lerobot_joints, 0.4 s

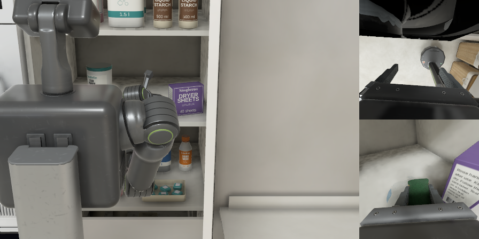R joints 34 -9 115 147 85 14, 637 -211 1262, 85 -33 -42, -36 -93 0, 48. L joints 1 145 138 -46 53 -147, 310 322 1309, 0 0 -100, 0 -100 0, 110. Torso joints 895. Camera -954 -269 1788, 94 -2 -35, -1 -100 1
{"right_j1.pos": 34.1, "right_j2.pos": -9.0, "right_j3.pos": 114.7, "right_j4.pos": 147.1, "right_j5.pos": 85.0, "right_j6.pos": 14.1, "right_grip.pos": 43, "left_j1.pos": 0.8, "left_j2.pos": 144.7, "left_j3.pos": 138.3, "left_j4.pos": -46.3, "left_j5.pos": 53.1, "left_j6.pos": -147.2, "left_grip.pos": 100, "t1.pos": 895.2}

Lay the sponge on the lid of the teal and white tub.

{"right_j1.pos": 39.4, "right_j2.pos": -6.9, "right_j3.pos": 102.9, "right_j4.pos": 144.4, "right_j5.pos": 81.6, "right_j6.pos": 21.6, "right_grip.pos": 42, "left_j1.pos": 0.6, "left_j2.pos": 144.6, "left_j3.pos": 138.0, "left_j4.pos": -46.3, "left_j5.pos": 53.2, "left_j6.pos": -147.3, "left_grip.pos": 100, "t1.pos": 895.1}
